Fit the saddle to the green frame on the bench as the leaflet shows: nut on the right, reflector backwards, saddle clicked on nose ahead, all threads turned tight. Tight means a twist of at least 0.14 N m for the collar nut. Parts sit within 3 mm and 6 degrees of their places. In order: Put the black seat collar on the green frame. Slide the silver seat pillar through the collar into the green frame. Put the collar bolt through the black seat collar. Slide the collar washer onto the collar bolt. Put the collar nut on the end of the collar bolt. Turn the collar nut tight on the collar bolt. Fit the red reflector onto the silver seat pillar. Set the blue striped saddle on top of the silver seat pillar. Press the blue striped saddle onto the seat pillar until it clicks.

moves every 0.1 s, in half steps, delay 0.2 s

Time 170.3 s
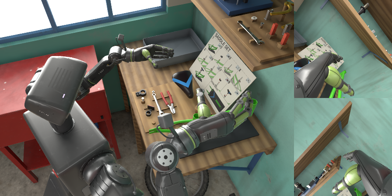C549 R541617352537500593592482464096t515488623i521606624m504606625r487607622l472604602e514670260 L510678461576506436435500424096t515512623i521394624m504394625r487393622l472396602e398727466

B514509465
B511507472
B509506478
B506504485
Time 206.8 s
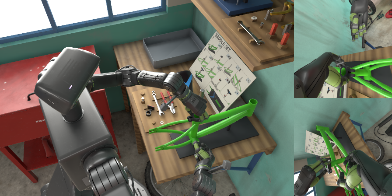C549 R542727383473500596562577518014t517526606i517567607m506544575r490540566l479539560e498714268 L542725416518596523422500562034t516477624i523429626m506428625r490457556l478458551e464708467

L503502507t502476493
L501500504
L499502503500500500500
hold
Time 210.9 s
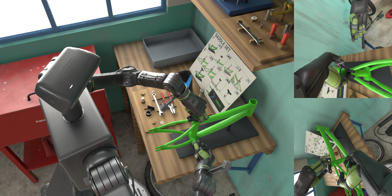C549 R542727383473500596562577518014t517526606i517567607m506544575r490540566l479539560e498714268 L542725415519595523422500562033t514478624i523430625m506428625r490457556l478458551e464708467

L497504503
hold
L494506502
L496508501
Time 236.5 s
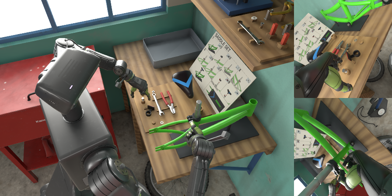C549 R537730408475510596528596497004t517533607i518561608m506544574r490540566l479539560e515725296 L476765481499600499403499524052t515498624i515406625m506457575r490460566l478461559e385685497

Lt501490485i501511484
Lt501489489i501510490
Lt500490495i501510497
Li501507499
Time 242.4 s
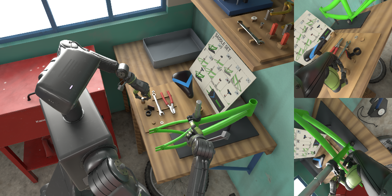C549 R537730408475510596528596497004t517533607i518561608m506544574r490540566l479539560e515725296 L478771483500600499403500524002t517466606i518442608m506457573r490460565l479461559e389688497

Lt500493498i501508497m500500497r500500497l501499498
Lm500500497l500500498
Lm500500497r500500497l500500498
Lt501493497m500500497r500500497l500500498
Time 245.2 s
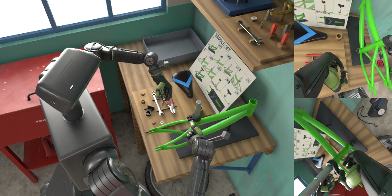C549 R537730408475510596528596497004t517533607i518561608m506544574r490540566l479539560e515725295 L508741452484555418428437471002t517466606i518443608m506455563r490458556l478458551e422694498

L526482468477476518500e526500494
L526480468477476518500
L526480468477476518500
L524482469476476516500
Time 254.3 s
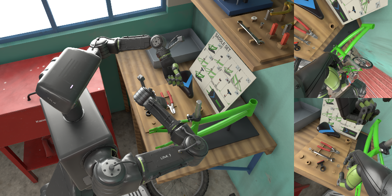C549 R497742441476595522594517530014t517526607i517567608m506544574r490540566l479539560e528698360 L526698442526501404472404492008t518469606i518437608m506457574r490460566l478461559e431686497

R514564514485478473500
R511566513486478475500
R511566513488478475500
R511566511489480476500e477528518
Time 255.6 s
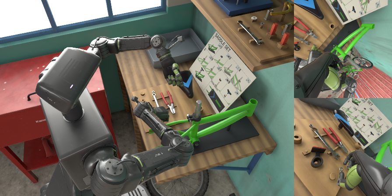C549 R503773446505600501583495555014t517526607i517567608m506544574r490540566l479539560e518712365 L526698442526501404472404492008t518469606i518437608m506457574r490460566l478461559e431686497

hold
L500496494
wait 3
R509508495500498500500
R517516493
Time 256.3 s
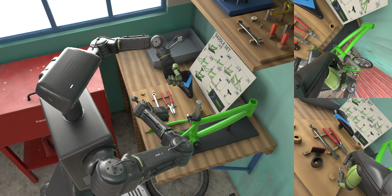C549 R503773446505600501583495555014t517526607i517567608m506544574r490540566l479539560e518712365 L526698441526501404472404492008t518469606i518437608m506457574r490460566l478461559e431686497

R514518492
R509516495
R503516497
R499514498
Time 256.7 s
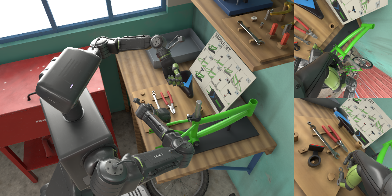C549 R506777445505600501583496556014t517526607i517567608m506544574r490540566l479539560e518713363 L526698441526501404472404492008t518469606i518437608m506457574r490460566l478461559e431686497

hold
hold
hold
R501498497
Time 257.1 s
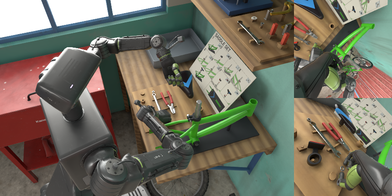C549 R506779445505600501583496556014t517526607i517567608m506544574r490540566l479539560e518714363 L526698441526501404472404492008t518469606i518437608m506457574r490460566l478461559e431686497

R501500497
hold
R499502496
hold
R499500498
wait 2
Rt501505500i501495500
hold
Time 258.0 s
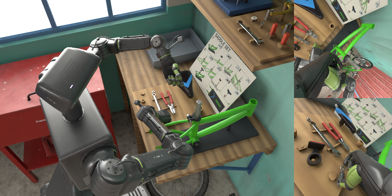C549 R506779445505600501583496556014t517527606i517567608m506544574r490540566l479539560e518715363 L526698441526501404472404492008t518469606i518437608m506457574r490460566l478461559e431686497

hold
Ri500495500
Ri500495500
Rt500497501i500495500
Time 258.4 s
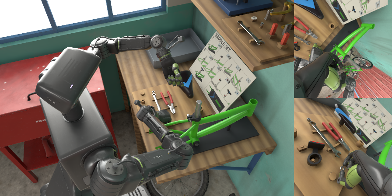C549 R506779445505600501583496556006t518531606i518562608m506544574r490540566l479539560e518715363 L526698441526501404472404492008t518469606i518437608m506457574r490460566l478461559e431686497

Rt500498500i500499500
R499500496t500502499i500498499m500500499r500500499l500500499
Ri500498498m500500497r500500497l500500497
Rt500503499l501500497
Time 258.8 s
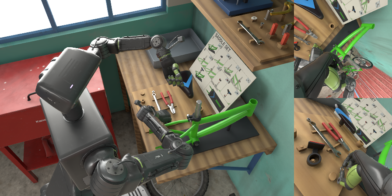C549 R506779445505600501583496556006t518530606i518559608m506543574r490540566l479539559e518715363 L526698441526501404472404492008t518469606i518437608m506457574r490460566l478461559e431686497

Rt500503499i501496498m500500497r500500497
Ri501495498m500500497r500500497l501501497
Rm500500497
Rm500500497r500500497
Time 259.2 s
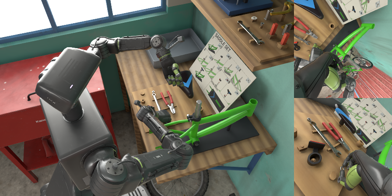C549 R506779445505600501583496556005t518532606i518560608m506544570r490540562l479539556e518715363 L526698441526501404472404492008t518469606i518437608m506457574r490460566l478461559e431686497

Rm500500497l500500498
hold
Rm500500497r499501498l500501498
R501496497
R501488497
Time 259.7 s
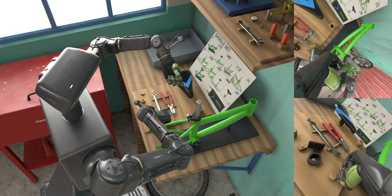C549 R506779445505600501583496556004t518532606i518560608m506544567r491540559l479540553e518715363 L526698441526501404472404492008t518469606i518437608m506457574r490460566l478461559e431686497

R499478498m500501499r500502499
R499472498
R497460497503502503500 L499498496
R495442493508506510500
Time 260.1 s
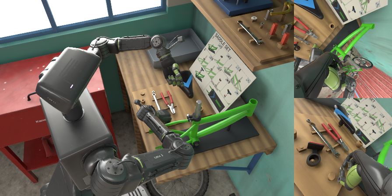C549 R506777445505600501583496556005t518532607i518560608m506544564r490542558l479541552e519713363 L527698441526501404472404492008t518469606i518437608m506457574r490460566l478461559e431686497

R490426487511512517500e523480482
R486416482514516520500e524480478
R483412479518518523500e522486474
R485418478518518525500e517494472
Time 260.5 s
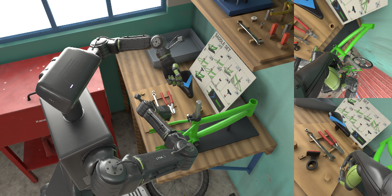C549 R505766444498600506586499551005t518532607i518560608m506545564r490542557l479541552e522711360 L526698441526501404472404492008t518469606i518437608m506457574r490460566l478461559e431686497

R485422478517520528500e513498473
R482422477517520528500e511498479
R484422476519520527500e510500477
R487424473519520527500e510502475
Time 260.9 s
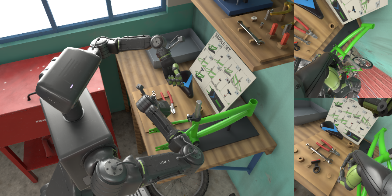C549 R501748440481596521592509539005t518532607i518560608m506545564r490542557l479541552e526709355 L526698441526501404472404492008t518469606i518437608m506457574r490460566l478461559e431686497

R492430469519518527500 L501508491t499501500i499499500
R500440466519518527500 L504528481503498501500
R504448462519520527500 L505550470505496502500
R510456460519520527500 L507570458507496502500
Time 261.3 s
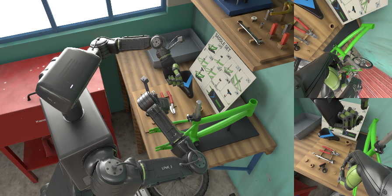C549 R498729435466585541593525526005t518532607i518560608m506545564r490542557l479541552e528710347 L527700441527501404472404491008t518470606i518436608m506457574r490460566l478461559e432687497

R517466455519520527500 L510582453507496502500
R522472453519520527500 L510584453507496502500e519524488
R527480449519520527500 L510578453507496502500
R532490445519520527500 L510562453507498502500
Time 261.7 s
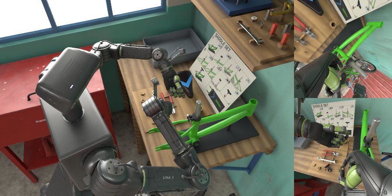C549 R500720427458569558590541516005t518532607i518560608m506545564r490542557l479541552e528715334 L529716432529506405473405486009t517470606i518436608m506457574r490460566l478461559e434693495

R541498441518518525500e484520393 L510540455
R550502435518518525500e477512380 L509518458503498501500
R556506435518520525500e467508377 L507504467
R557512441519520527500
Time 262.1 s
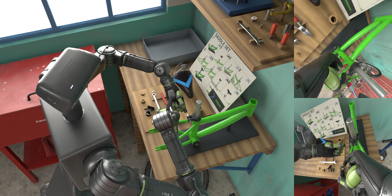C549 R509718415456551574582556510005t518532607i518560608m506545564r490542557l479541552e525719311 L531728423530509405474405483009t517470606i518436608m506457574r490460566l478461559e439696492

R555516453519520527500
R553520466519520527500 L498498501
R553524477519520527500
R555530487519520527500
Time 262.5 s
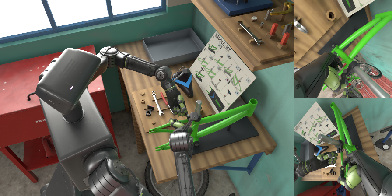C549 R520720404459534585572569507005t518532607i518560608m506545564r490542557l479541552e518720294 L532728419531510405475405482009t517470606i518436608m506457574r490460566l478461559e440696491

R554532496518520525500
R553534505518520525500
R539528517514516520500
R514514531
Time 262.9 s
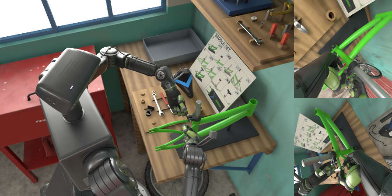C549 R533726401468514594559581508005t518532607i518560608m506545564r490542557l479541552e510723285 L532729420531510405475405482009t517470606i518436608m506457574r490460566l478461559e440696491

R499502530
R495498515
hold
Ri501496499
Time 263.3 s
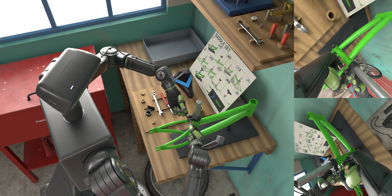C549 R538730406474505596552585510005t518532607i518560608m506545564r490542557l479541552e509727290 L532729420531510405475405482009t517470606i518436608m506457574r490460566l478461559e440696491

R497498499
hold
hold
hold
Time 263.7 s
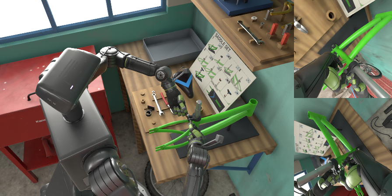C549 R538730407474505596552585510005t518532606i519560609m506545564r490542557l479541552e509728291 L532728420531510405475405482009t517470606i518436608m506457574r490460566l478461559e440696491

Rt499504498i500494497
L496498501
Rt500503499
Rt501502500i500498500
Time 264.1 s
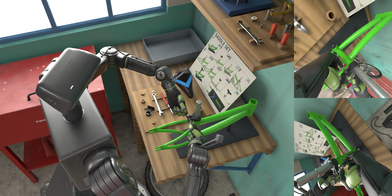C549 R538730407474505596552585510001t517534605i519556607m506545564r490542557l479541552e509728291 L532728420531510405475405482009t517470606i518436608m506457574r490460566l478461559e440696491

R498498501t500502502i500498502m500499510r500498509l500498508
Rt500502502i500497502
Rt500503501l500499506
Rt500504500
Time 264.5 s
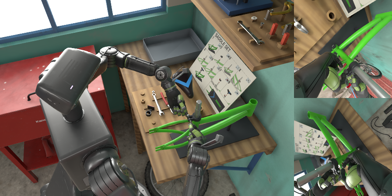C549 R538730407474505596552585510000t518537606i519553607m506543569r490541562l479539556e509728291 L532729420531510405475405482009t517470606i518436608m506457574r490460566l478461559e440696491

Rt500505500
Rt500500499i500498499
Rt501502499i501496498m500500499r500500498l500500499
Rm500500498l501500498
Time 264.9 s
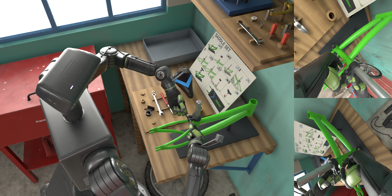C549 R538730407474505596552585510000t517540607i519552609m506543574r490540566l479539559e509728291 L532729420531510405475405482009t517470606i518436608m506457574r490460566l478461559e440696491

R498502494497494493500t500500499i500500499r500500498
R500506489493486483500t500494500i499508500m499500500r500499500l501500500
R501508485491482478500t500488501i498515500m500500502r500500502l500500501
R500510483488480475500t500488501i498515500l500500502
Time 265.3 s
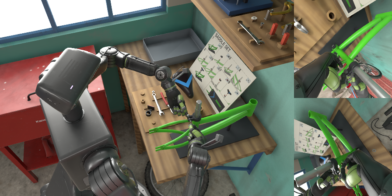C549 R538731406470509595556582510000t518538606i519553608m506543572r490540564l479539558e510726290 L532729420531510405475405482009t517470606i518436608m506457574r490460566l478461559e440696491

R500512483487478473500
R499512486488476475500
R499514486488478475500t500499499
R499514487489478472500
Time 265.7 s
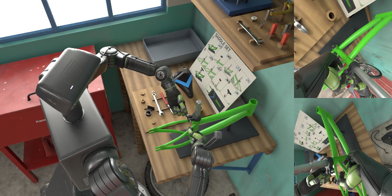C549 R538734402457524587569571514013t518527607i517568608m506543574r490540566l479539560e512722288 L532729420531510405475405482009t517470606i518436608m506457574r490460566l478461559e440696491

R499516487489478472500
R498514488487478473500
R498516488487478473500
R498516488488478475500
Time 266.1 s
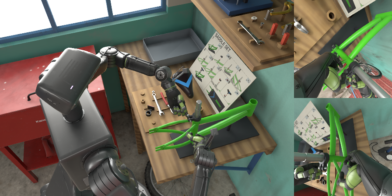C549 R538738399451539578578559520014t518527606i517568608m506543574r490540566l479539560e513720287 L532729420531510405475405482009t517470606i518436608m506457574r490460566l478461559e440696491

R498516488488478475500
R498518490489478472500
R496520491489478472500
R496518491487478473500
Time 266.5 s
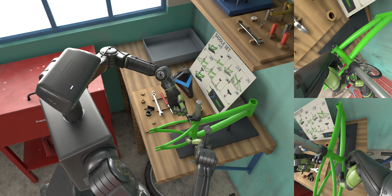C549 R537743396448556565584546529014t518527606i517568608m506543574r490540566l479539560e515718286 L532729420531510405475405482009t517470606i518436608m506457574r490460566l478461559e440696491

R496520491488478475500
R496522491488478475500
R495522491489478472500
R495522493489476472500
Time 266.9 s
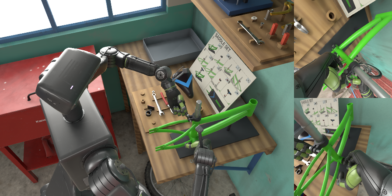C549 R537748393450571550586532540014t518527606i517568608m506543574r490540566l479539560e516716287 L532729420531510405475405482009t517470606i518436608m506457574r490460566l478461559e440696491

R495522493488478475500
R495522493488478475500
R493524494487478473500
R496522495489478472500
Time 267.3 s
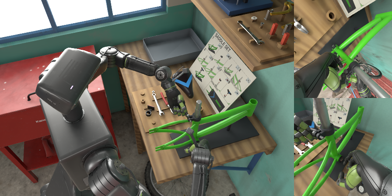C549 R537755391460585533582518555014t518527606i517568608m506543574r490540566l479539560e517716287 L532729420531510405475405482009t517470606i518436608m506457574r490460566l478461559e440696491

R496520495490478474500
R493522494488478475500
R493522494487478473500
R493522494489478472500
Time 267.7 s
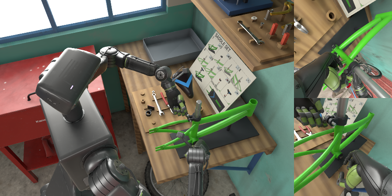C549 R537761389473595519574508567014t518527606i517568608m506543574r490540566l479539560e517716288 L532729420531510405475405482009t517470606i518436608m506457574r490460566l478461559e440696491

R495524493490478474500
R495526493488478475500
R493526494488478475500
R494528496491480476500
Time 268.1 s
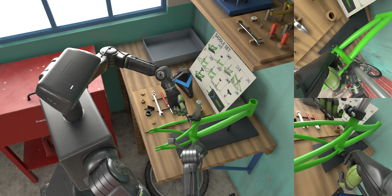C549 R537767387491599507562501579014t518527606i517568608m506543574r490540566l479539560e517717289 L532729420531510405475405482009t517470606i518436608m506457574r490460566l478461559e440696491

R494534496493486483500
R497540497
R499528498
hold
